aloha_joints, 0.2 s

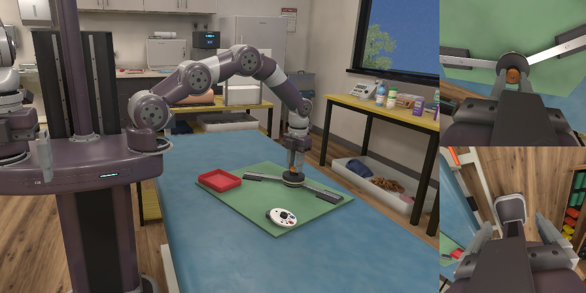R joints -22 -4 18 111 0 55 22, 341 -75 277, 0 0 -100, 0 -100 0, 94. L joints 94 57 4 71 0 47 -164, 23 703 76, 0 1 -100, -94 -34 0, 29. Torso joints 600. Base. Camera 943 119 518, -90 29 -33, 30 95 1
[1.642, 0.991, 0.074, 1.245, 0.001, 0.824, -2.867, 0.31, -0.380, -0.068, 0.313, 1.939, 0.001, 0.958, 0.380, 1.00, 0.600, 0.000, 0.000, 0.000]

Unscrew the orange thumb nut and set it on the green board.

[1.642, 0.998, 0.077, 1.237, 0.000, 0.822, -2.640, 0.24, -0.382, -0.067, 0.313, 1.938, 0.000, 0.959, 0.382, 1.00, 0.600, 0.000, 0.000, 0.000]
